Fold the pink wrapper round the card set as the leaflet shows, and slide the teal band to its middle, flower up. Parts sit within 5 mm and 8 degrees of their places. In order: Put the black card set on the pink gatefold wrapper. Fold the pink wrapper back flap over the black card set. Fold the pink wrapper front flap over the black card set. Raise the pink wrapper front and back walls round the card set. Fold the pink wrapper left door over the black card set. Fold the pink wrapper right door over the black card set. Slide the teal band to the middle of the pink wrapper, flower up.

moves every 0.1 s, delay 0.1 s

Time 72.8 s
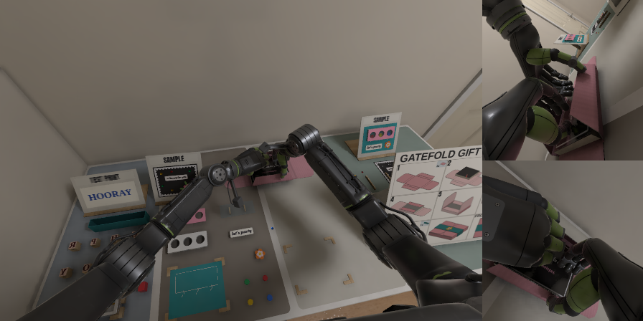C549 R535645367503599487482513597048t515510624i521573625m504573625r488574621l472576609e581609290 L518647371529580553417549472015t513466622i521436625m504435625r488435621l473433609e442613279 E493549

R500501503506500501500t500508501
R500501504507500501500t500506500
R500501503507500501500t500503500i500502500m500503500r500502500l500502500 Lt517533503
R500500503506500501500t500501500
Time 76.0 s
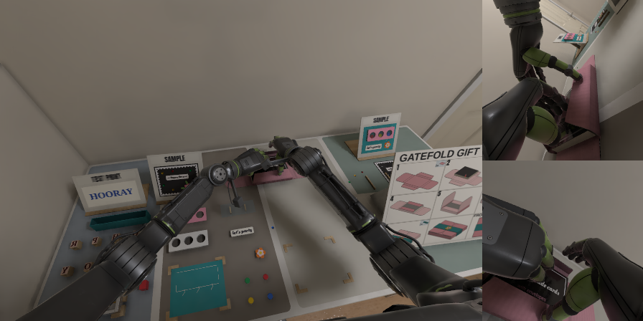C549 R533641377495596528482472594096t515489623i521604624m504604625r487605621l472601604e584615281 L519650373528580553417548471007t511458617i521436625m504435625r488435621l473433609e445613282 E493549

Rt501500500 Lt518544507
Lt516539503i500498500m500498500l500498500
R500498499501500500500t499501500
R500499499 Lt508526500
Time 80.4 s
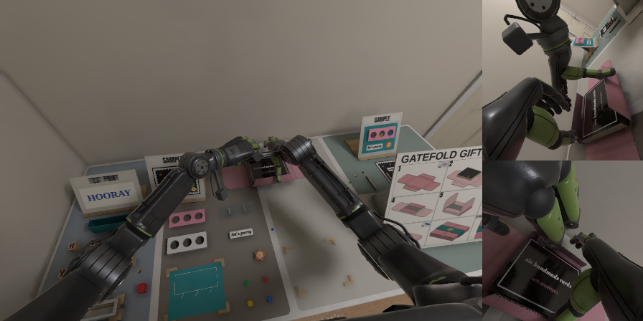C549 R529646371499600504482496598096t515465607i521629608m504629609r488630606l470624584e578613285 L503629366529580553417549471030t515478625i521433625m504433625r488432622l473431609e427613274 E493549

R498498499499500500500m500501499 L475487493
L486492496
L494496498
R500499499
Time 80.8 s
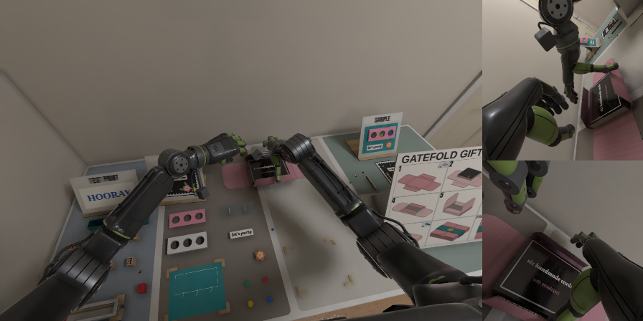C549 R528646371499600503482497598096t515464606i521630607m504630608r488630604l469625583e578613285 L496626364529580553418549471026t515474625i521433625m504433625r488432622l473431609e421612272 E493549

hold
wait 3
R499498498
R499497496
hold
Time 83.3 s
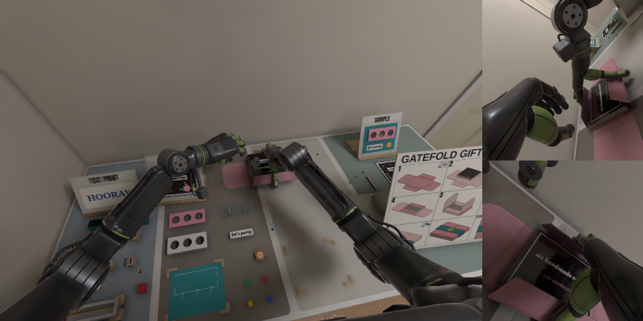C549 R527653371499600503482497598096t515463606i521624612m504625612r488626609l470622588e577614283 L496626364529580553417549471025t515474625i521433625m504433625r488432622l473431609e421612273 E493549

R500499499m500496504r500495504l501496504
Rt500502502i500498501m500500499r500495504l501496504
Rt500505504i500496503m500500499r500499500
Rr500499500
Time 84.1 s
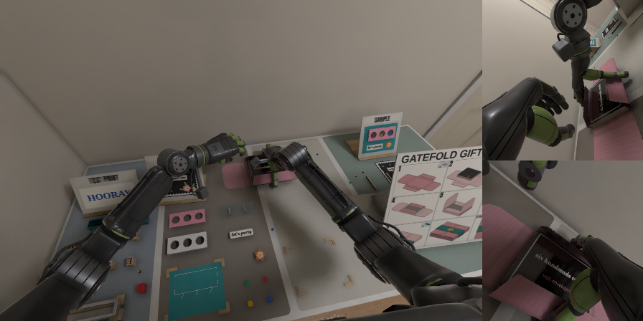C549 R527653371499600503482497598096t515468609i521621615m504622615r488621613l472614595e577614283 L496626364529580553417549471025t515474625i521433625m504433625r488432622l473431609e421612273 E493549

R500499499r500499500l500499501
Ri500497502r500499501
R500499499
Rr499500500
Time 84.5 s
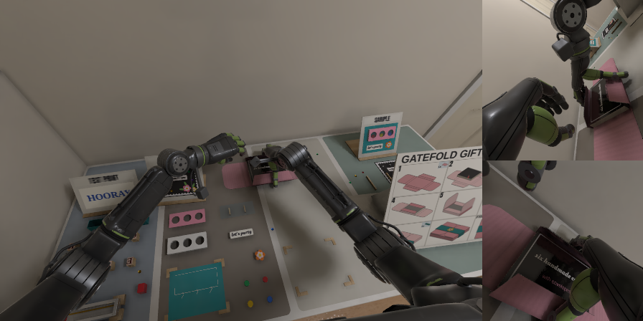C549 R527653371499600503482496598096t515468610i521620615m504621615r488620613l472613596e577614283 L496626364529580553417549471025t515474625i521433625m504433625r488432622l473431609e421612272 E493549

R500498499m500499501r500499501
Rm500498501r500498501
Ri500497501r500499500
Rr500498501l500499501
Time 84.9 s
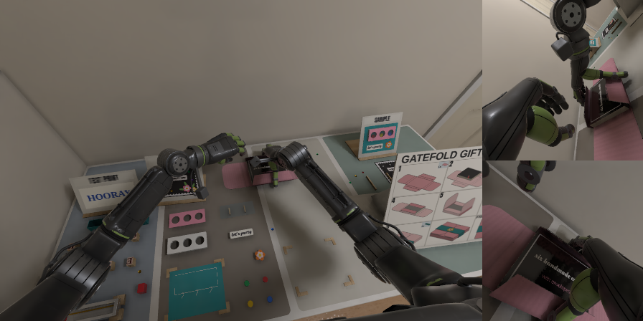C549 R527653371499600503482496598096t515468610i521619616m504620616r488620614l472613596e577614283 L496626364529580553417549471025t515474625i521433625m504433625r488432622l473431609e421612272 E493549

R500498499
Rt500502501i500497502m500498501r500499500
Rt500503502i500496502m500499500r500499500
R499498499i500497502m500499501r500499501
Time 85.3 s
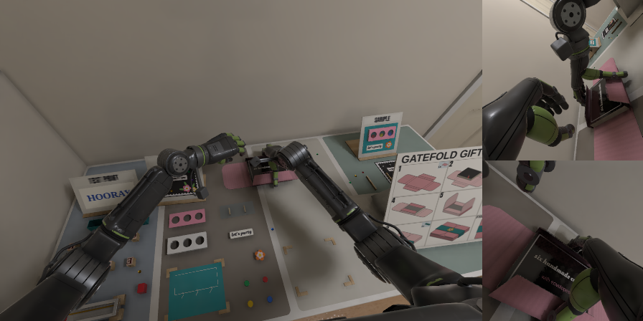C549 R527652371499600503482497598096t515469610i521618616m504619617r488618614l472612597e577614283 L496626364529580553417549471025t515474625i521433625m504433625r488432622l473431609e421612272 E493549

Rm500499501r500501500
R500498499
Rt499500500r500499500
Rr500499500
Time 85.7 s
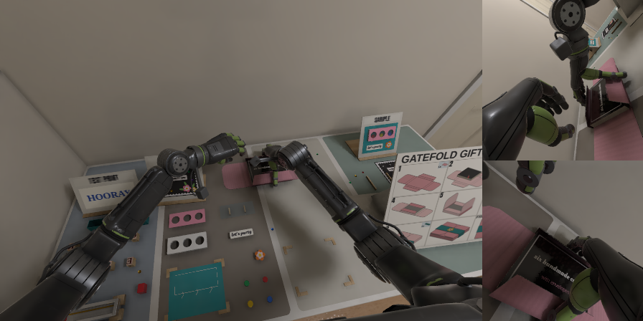C549 R527652371499600503482497598096t515470611i521617617m504618617r488619614l472612597e577614283 L496626364529580553417549471025t515474625i521433625m504433625r488432622l473431609e421612272 E493549

hold
Rt500500501i500498501r500501500l500499500
hold
hold
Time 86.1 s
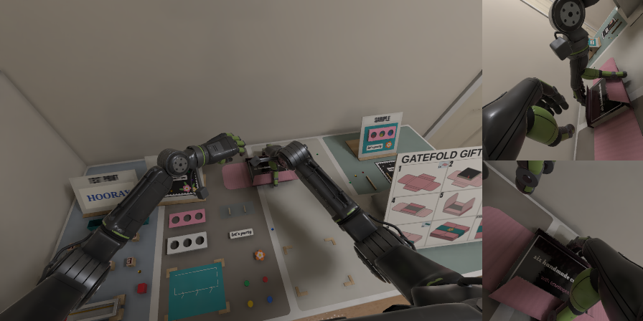C549 R527652371499600503482497598096t515470612i521617617m504618618r488618614l472611597e577614283 L496626364529580553417549471025t515474625i521433625m504433625r488432622l473431609e421612272 E493549

Rt500502501i500497501r500499500
Rt500503502i500496502m500499501r500499501l500500501
Rt500504502i500495502m500498501
hold
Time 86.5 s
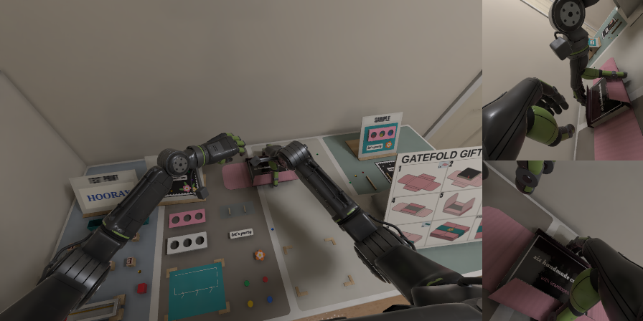C549 R527652371499600503482497598096t515471613i521616618m504618618r488618615l472612597e577614283 L496626364529580553417549471025t515474625i521433625m504433625r488432622l473431609e421612272 E493549

Rt500505503i500493504m500497502r500498501l500497502
Rt500504502i500491504m500496502r500497501l500497502
Rt499505503i500490505m500495503l500497502
Rt499507503i500489504m500494502l500497502
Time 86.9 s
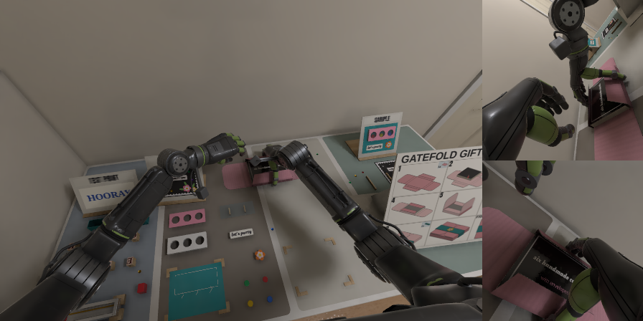C549 R527652371499600504482496598096t516478617i521612620m504613620r488615616l472608600e577614284 L496626364529580553417549471025t515474625i521433625m504433625r488432622l473431609e421612273 E493549

Rt499508503i500489504m500495502l500497502
Rt500510503i500489504m500495502l500497502
Rt500510503i500490504m500496502
Rt499509503i500490503m500495502l500498501
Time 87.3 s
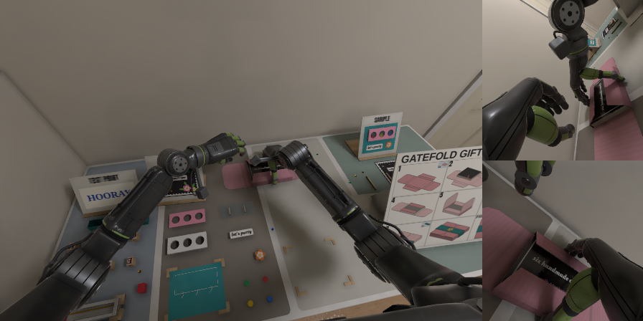C549 R527651371499600504482496598096t515483619i521608622m504609623r488615616l472605602e577614284 L496626365529580553417549471025t515474625i521433625m504433625r488432622l473431609e421612273 E493549

Rt499509503i500489503m500494502l500498501
Rt499510503i499488504m500493503l500498501
L500499499
R500500498500499500500m500493502 L499499495502502503500
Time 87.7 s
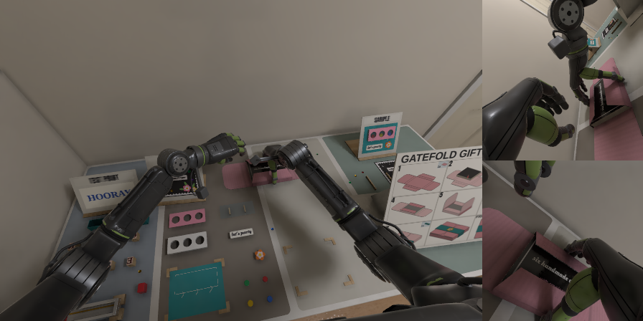C549 R527651371499600504482496598096t515483620i521607623m504608624r488615616l472602603e577614284 L496626365529580553417549471025t515474625i521433625m504433625r488432622l473431609e421612273 E493549

R500497498500499502500 L498498490504505507500
R501491498499498504500 L495498483508508512500
R502485497499497505500m501491502 L493497476512511516500
R502482496500495506500 L492498470515514519500
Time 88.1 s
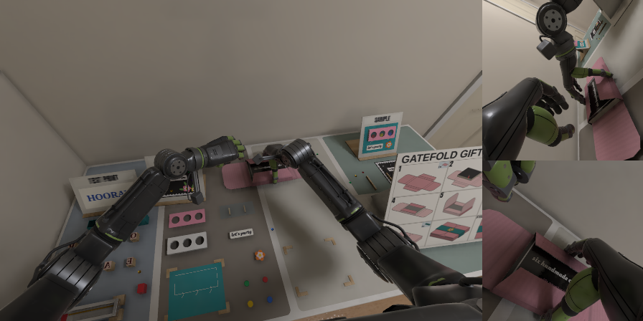C549 R528649370496600502480497598096t516484621i521608623m504609624r488615616l472602603e578614283 L495625359523578557410539483025t515474625i521433625m504433625r488432622l473431609e418611271 E493549

R502483494499492506500 L491498470516515520500
R503485493498489506500 L492498472515516521500
R503488492498487506500 L493499475515516521500
R504491491498485505500 L493500477515517520500
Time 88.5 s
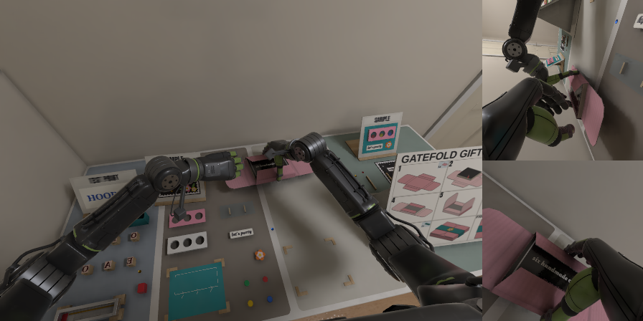C549 R528643368487599499467496594096t516484621i521608623m504609625r488615616l472602603e584611283 L491625348515569571401511511025t515474625i521433625m504433625r488432622l473431609e408608269 E493549

R504492491498484504500 L494500479514517519500
R504492491498483504500 L494501480514517519500e488490500
R503493491498484505500i500489503m500491501e512489504 L494501481514517519500
R504496493497487506500e508491504 L495502483514518519500
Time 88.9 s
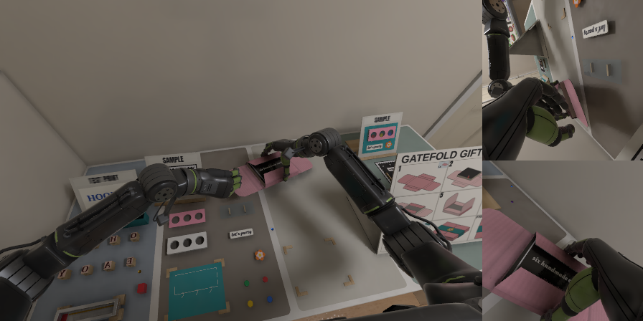C549 R530640364481598492446496584096t516484621i521608623m504609625r488615616l472602603e590608284 L488625340516557581409478534025t515474625i521433625m504433625r488432622l473431609e400603268 E493549

R503499495496490506500 L496502485514519518500
R502500497497494504500 L497504486513519518500
L497504486513519518500
L498504488513520518500
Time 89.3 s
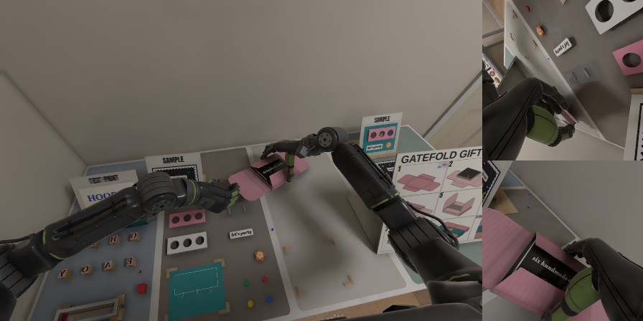C549 R531640362476596486436496576096t516484621i521608623m504609625r488615616l472602603e592606285 L487626333528543586435443550025t515474625i521433625m504433625r488432622l473431609e395596269 E493549

L499504489513520517500
R500499499 L499505491512520517500
L500507492512521517500
L501508493512522517500
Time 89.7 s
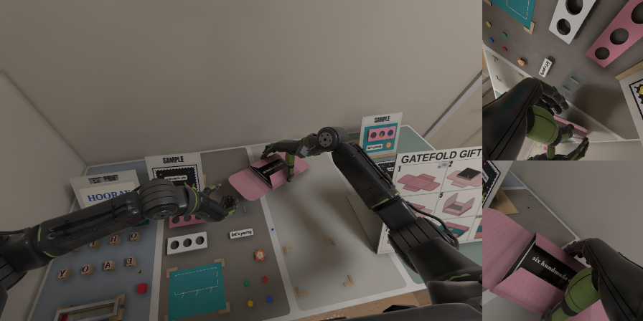C549 R531640362476596486436496577096t516484621i521608623m504609625r488615616l472602603e592606285 L487628330541537583464422552025t515474625i521433625m504433625r488432622l473431609e394593272 E493549

L501508495511522517500
L502509497511522517500
L503510498510522517500
L503511498509521516500
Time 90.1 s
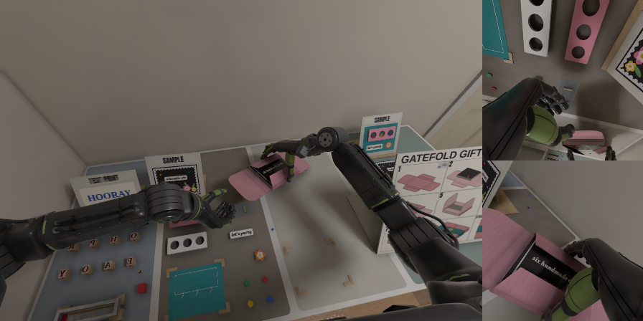C549 R531640362476596486436496577096t516484621i521608623m504609625r488615616l472602603e592606285 L489633327558536573502410543025t515474625i521433625m504433625r488432622l473431609e394589276 E493549

L503510499509520514500
L502507499507515511500
L501503499504509507500
L501501499502504503500
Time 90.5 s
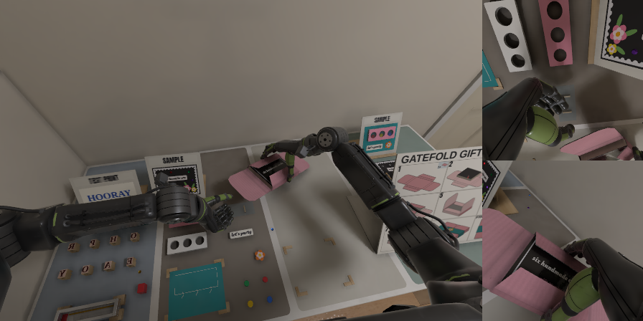C549 R531640362476596486436496577096t516484621i521608623m504609625r488615616l472602603e592606285 L490637327569541560530409528025t515474625i521433625m504433625r488432622l473431609e397585281 E493549

hold
L500500499500500500500
hold
L499500500
L500503503
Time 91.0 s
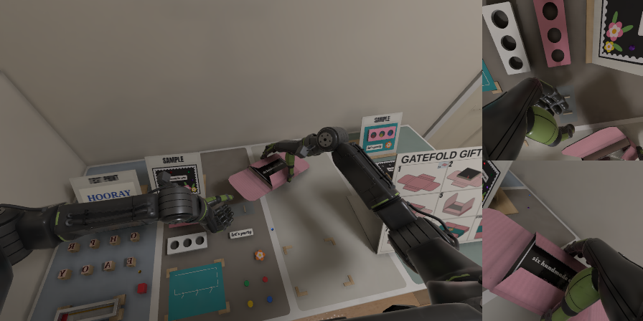C549 R531640362476596486436496577096t516484621i521608623m504609625r488615616l472602603e592606285 L491637327569541559531409527025t515474625i521433625m504433625r488432622l473431609e397585281 E493549

L502506506
Ri500490503 L508508509
L512507512t500498499r500502500l500502500
L513503511t500494499i500503500m500501500
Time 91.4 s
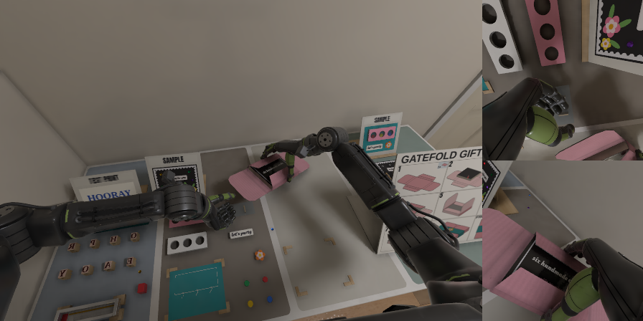C549 R531640362476596486436496577096t516484621i521608623m504609625r488615616l472602603e592606285 L493640330569541559531409527025t515474625i521433625m504433625r488432622l473431609e400586282 E493549

L512497510501500500500t501491498i500504499m500502500
L508489507t500495499i500503499m500501500l500500501
L505482504t500503500i500497500m500498500r500497500l500497500
L506480503t499509501i500494501m500496500r500496500l500496500e505495507
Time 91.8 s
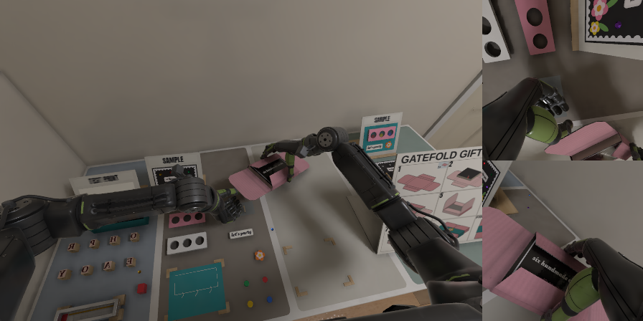C549 R531640362476596486436496577096t516484621i521608623m504609625r488615616l472602603e592606285 L497637335569540560531409526017t515467623i521436625m504434625r488434622l472432610e405586287 E493549

L508481505t500511501i500493501m500494500r500494500l500494500
L510484508t500509501i500494500m500495500r500495500l500495500
L512487510t500508500i500495500m500495500r500495500l500495500
L514491512t500508500i500496500m500496500r500496500l500496500
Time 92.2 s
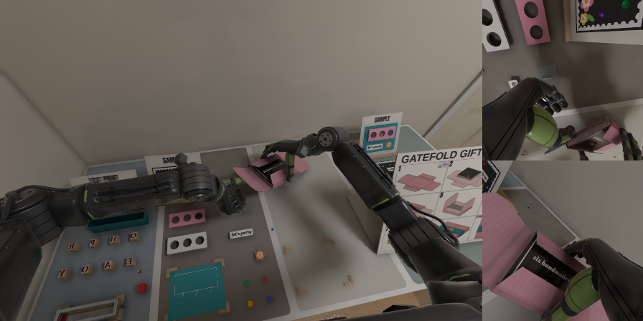C549 R531640362476596486436496577096t515484621i521608623m504609625r488615616l472602603e592605285 L502631338569540560531409526035t515478624i521428625m504428625r488427622l472425609e409583291 E493549

L515496513t500508500i500495500m500496500r500496500l500495500
L515500513t500508500m500496500r500497500
L515503512t500507500i500496500r500497500l500497500
L515505512i500498500m500498500
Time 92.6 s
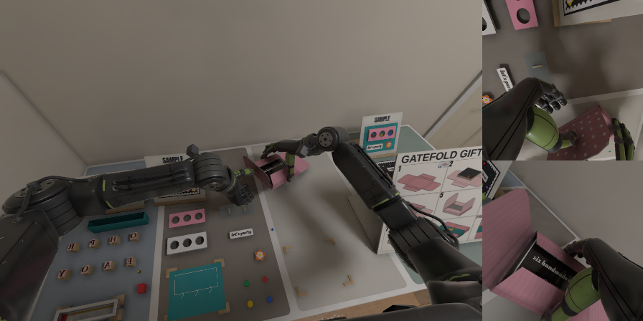C549 R531640362476596485436496577096t515484621i521608623m504609625r488615616l472602603e592605285 L508630343569540560531409526047t515486624i521423625m504423625r488423622l472421609e414583294 E493549

L515507512t500502500i500499500
L514508512t500499500
Ri499491503 L514509511t500495500i500505500m500504500r500504500l500504500
L513509510t500494500
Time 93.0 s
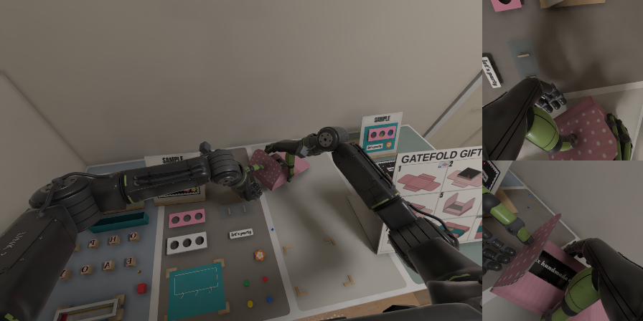C549 R531640362476596486436496577096t515484621i521608623m504609625r488615616l472602603e592606285 L514634349569540560531409526052t515489624i521422625m504422625r488422622l472420609e422584296 E493549

L512509510t500488500i500505500m500505500r500505500l500504500
L509507508t500499500i500505500m500505500r500505500l500504500
L507504505t500497500i500502500m500501500r500505500l500506500
L504502502t500496500i500502500r500504500
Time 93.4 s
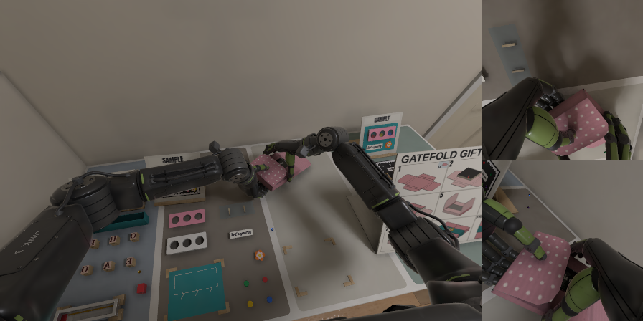C549 R531640362476596486436496577096t514484621i520608623m503609625r488615616l472602603e592606284 L519637353569540560531408526038t515482624i521429625m504428625r488428622l472425609e429586298 E493549

L502501500t501492499i500503499m500501499r500505500l500505500
L500500500i500504499
Lt500494499i500504499m500503499r500504500l500503500
Li500503500m500503500l500503500
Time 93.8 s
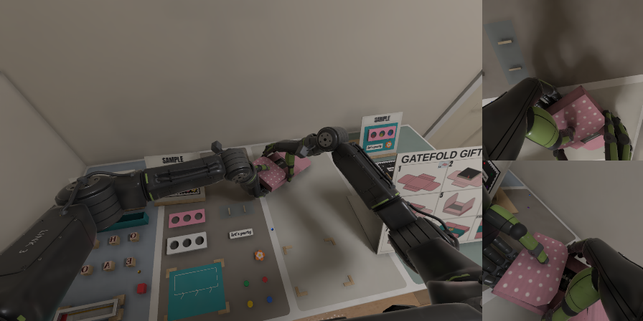C549 R531640362476596486436496577096t515485621i520608623m504609625r488615616l472602603e592606284 L520638354569540560531408526030t516477624i521433624m504429624r488434622l472431610e431586298 E493549

Lt500494499i500503500
Lt500493499i500503500m500503500r500502500
Lt500492499i500504500m500503500r500503500l501502500
Lt501491499i500504500m500504500l501503500
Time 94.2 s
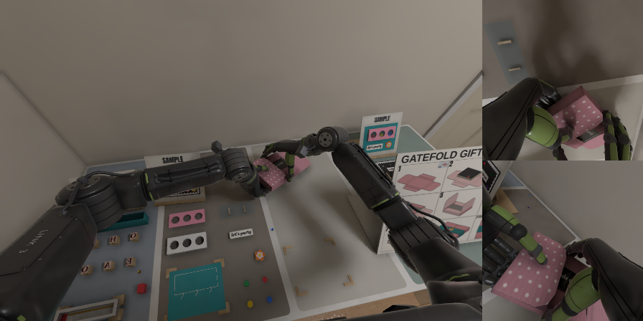C549 R531640362476596486436496577096t515484621i521608623m504609625r488615616l472602603e592605284 L520638354569540560531409526023t515472623i521436625m504433624r488435622l472433610e431586298 E493549

L499498498t501491498i500505499m500504500r500504500l501504500
Lt501491498i500506499m500504500r500503499l500504500
Lt500493499m500503500l500502499
Lt500496499i499503499
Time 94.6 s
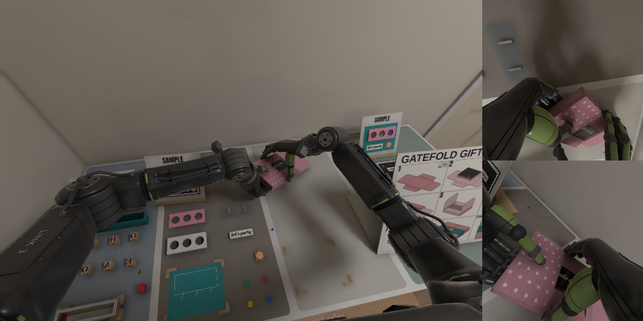C549 R531640362476596485436496577096t515484621i521608623m504609625r488615616l472602603e592605285 L520638354569540560531409526017t516470623i521438625m504437624r488438622l472436610e431586298 E493549

Lt500498500i499502500m500500501r500501500l500501500
Rt499505501i500496501m500495501 Lt500492498i499504499m500501500l501500500
Rt499500500i501500500m500501500 Lt501483494i500509497m500504498r500502499
Rt500498499i500502499m500502499r500502498l500502499 L499499499t501482494r500503499l500501500
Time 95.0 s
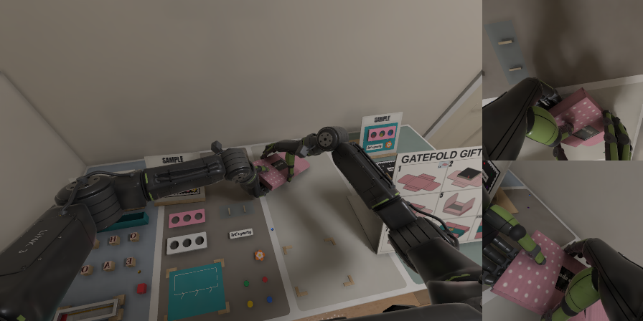C549 R531640362476596485436496577096t515484621i521609623m504609625r488615616l472602603e592605285 L520638354569540560531409526017t515470624i520439625m504438625r487438622l473436609e430586298 E493549

Rt500495497i500504497m500504497r500505497l500505497 Lt502480493i500512496m500506498
Rt500492495i500511492m500507494r500511492l500511492 Lt501480493
Rt500489493i500511492m500511491r500509494l500511492 Lt501479493i499513496l500502500
Rt501493496m500509494r500503498l500509493 Lt501478492i499514495m500506498r501503499
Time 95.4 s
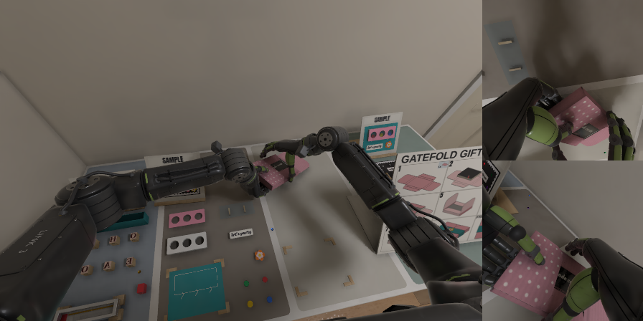C549 R531640362476596486436496577096t515478617i521616618m504615620r488623611l472610598e592605285 L520638354569540560531409526015t516469623i521439625m504439625r487439621l472437609e430586298 E493549

Rt500497498i500503498m500505497r500497502l500506495 Lt501476491i499515495m500507498
hold
Rr500498502 Lt501475490i500516494r500503499l500502499
hold
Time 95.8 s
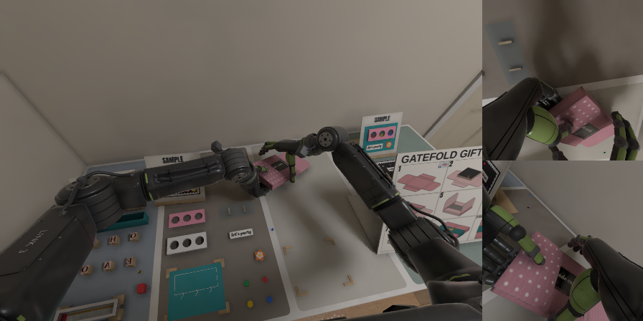C549 R531640362476596486436496577096t515473614i521621614m504622616r488622611l472618592e592605285 L520638354569540560531409526014t516469623i521439625m504439625r488439621l472438609e430586298 E493549

hold
hold
R501494500
R503487502500500499500t500501500m500499500r500499501l500499501
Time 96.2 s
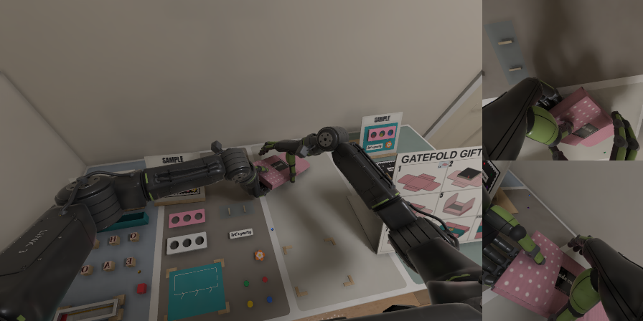C549 R531640362476596485436496577096t515473614i521621614m504622616r488622612l472618592e592605285 L520638354569540560531409526014t516469624i522439625m504439625r488439621l472439609e430586298 E493549

R507476505501501499500t500505502i500498501m500498501
R510467508502503499500t500503502i500496504m500495504r500495503l500495504
R513462511505509497500t500504503i500490507r500494504l500495504 L499496498
R514460513508516495500t500508506i500488508m500490507r500489507l500490508 L499493498
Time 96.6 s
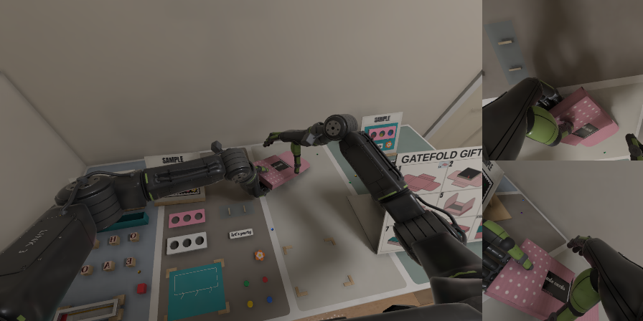C549 R535629365477597489439495579096t515476616i521619616m504619618r488619614l472614595e594602287 L520638354569540560531409526014t516469624i522439625m504439625r488439621l472439609e430586298 E493549

R515459514511521493500t500509505i500485507m500487506r500488507l500490508 L499488499499500499500
R516458515513524492500t500508504i500486505m500487505r500488505l500490507 L499483499498499496500i498516494l500500501
R516458515514524492500t500512504i500488502m500487502r500487502l501489506 L498482498497497491500
R515458516514522493500t500513503i500489501m500490501r500488500 L498485497495495487500
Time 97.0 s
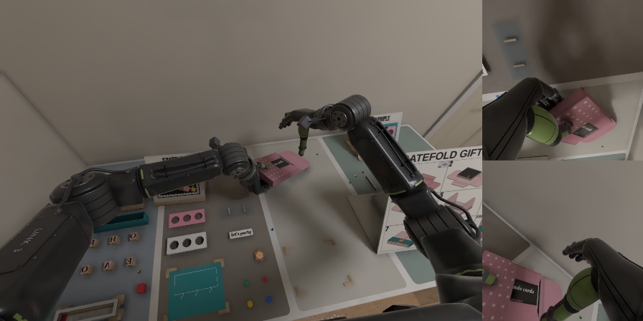C549 R542612373487599511466485593096t515485622i521601625m504605625r488605622l472603603e597598288 L520633354570539560527408529014t516469624i521439625m504439625r488439621l472439609e429584298 E493549

R515456515515519494500i500488500m500487500r500489500l501492504 L498487497494495485500t500474490r500502500l500503499
R516455513517514494500i500488500m500488500r500489500l500498501 L499488496494494484500
R517453511519509495500t500508500i500495500m500488500r500489500l500495502 L498489496494494484500
R518450510520505496500t500512500i500495500m500495500r500495500l500491502 L499488495494494484500
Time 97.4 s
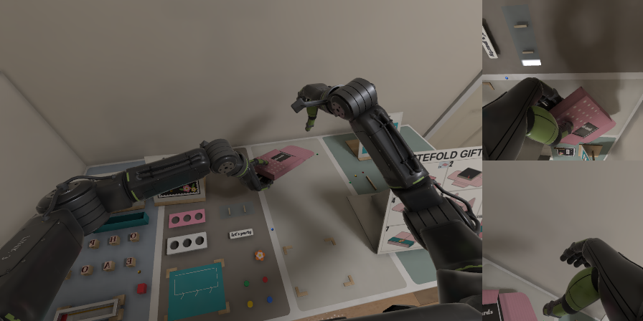C549 R550593381501593536487465593076t515497624i521587625m504590625r488590622l473595607e597595291 L520627353572529563504408538014t516469624i520439625m504440625r487440621l472441609e424587296 E493549

R517451509520501496500t500512500m500495500r500496500l500495502 L498487496494494484500
R515454508519498497500t500503500i500495500m500498500l500496500 L498488496494494484500
R512459505518492498500t500511500i500492500m500494500 L498488496494494484500
R510465502516485499500t500503500i500498500m500499500 L499488495494495484500
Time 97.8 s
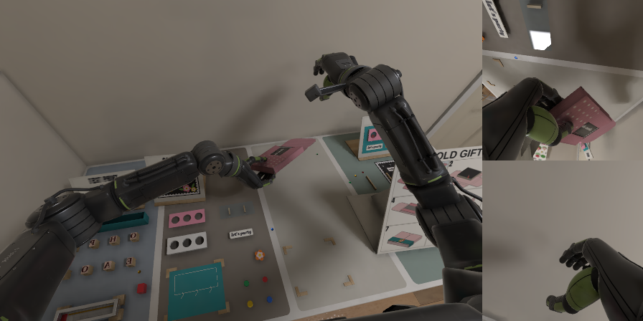C549 R557573386505579561485440579060t515508625i521582625m504584625r488585622l473586610e600592291 L519622352572519567479414546014t516469624i520439625m504440625r487440622l472441609e419591291 E493549

R507474497512479500500t500512499i500496500m500497500 L499488496494495484500
R504483494509475501500t500497500i500504500m500502500 L499488496494494484500
R501494491504475501500i500504500 L499489496494494486500
R500504490499478501500 L499490496495495487500
